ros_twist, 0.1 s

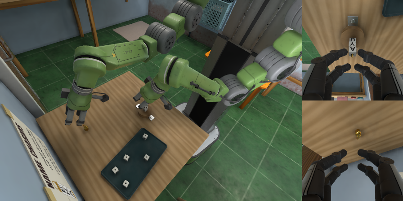R 750 -108 78, 40 -14 -91, 34 94 0, 22, tips 18 -19 147, 18 19 147, -18 19 147, -18 -19 147. L 485 -41 75, 6 -42 -90, 99 14 0, 21, tips 18 18 146, 18 -19 147, -18 -11 144, -18 12 145. Base. Camera 735 281 571, -43 -47 -77, -81 58 9

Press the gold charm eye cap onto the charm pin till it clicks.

right_twist: {linear: {x: 0.000, y: 0.000, z: 0.000}, angular: {x: 0.00, y: 0.00, z: 0.00}}
right_gripper: {position: 0.023}
right_thumb: {thumb_x: 0.000, thumb_y: 0.000, thumb_z: 0.000}
right_index: {index_x: 0.000, index_y: 0.000, index_z: 0.000}
right_middle: {middle_x: 0.000, middle_y: 0.000, middle_z: 0.000}
right_ring: {ring_x: 0.000, ring_y: 0.000, ring_z: 0.000}
left_twist: {linear: {x: 0.000, y: 0.000, z: 0.000}, angular: {x: 0.00, y: 0.00, z: 0.00}}
left_gripper: {position: 0.024}
left_thumb: {thumb_x: 0.000, thumb_y: 0.000, thumb_z: 0.000}
left_index: {index_x: 0.000, index_y: 0.014, index_z: 0.000}
left_middle: {middle_x: 0.000, middle_y: 0.000, middle_z: 0.000}
left_ring: {ring_x: 0.000, ring_y: 0.000, ring_z: 0.000}
cmd_vel: {linear: {x: 0.000, y: 0.000}, angular: {z: 0.00}}
